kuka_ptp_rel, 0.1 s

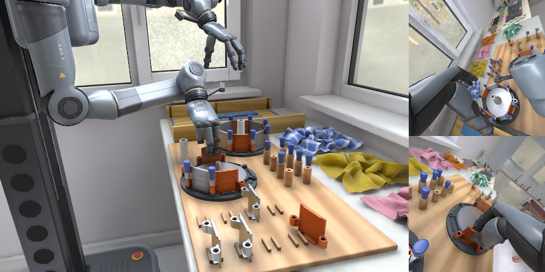R joints -7 -1 -28 98 -44 -108 111, 411 -218 73, 5 -9 -99, -2 -100 9, 0, tips 17 38 123, 24 53 125, 6 54 124, -14 43 56. L joints 76 55 -76 105 -106 47 -158, 499 -30 274, 1 -1 -100, -65 76 -1, 96, tips 17 13 122, 29 -106 123, 6 -107 125, -18 -107 121. Torso joints 757. Base. Camera 236 -916 368, 20 92 -34, 97 -23 -4

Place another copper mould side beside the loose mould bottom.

R: PTP_REL {A1 0.01, A2 -0.02, A3 -0.01, A4 0.21, A5 -0.06, A6 -0.16, A7 -0.16}
R: SET_thumb({thumb_x 0.0, thumb_y -1.3, thumb_z 0.5})
R: SET_index({index_x 0.1, index_y 1.9, index_z 0.1})
R: SET_middle({middle_x 0.0, middle_y 1.7, middle_z 0.4})
